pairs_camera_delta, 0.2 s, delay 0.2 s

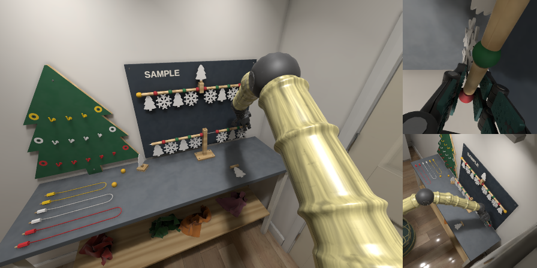R 300 -53 1052, 40 47 79, -32 -73 60, 22. Base. Head -6 30. Camera 652, 0 -86 -50

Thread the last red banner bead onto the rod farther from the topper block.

position x=-19 y=+3 z=-7 grip=+17 | base forward=+0 left=+0 turn_left=+0.0 | head pan=-0.1 tilt=+0.0
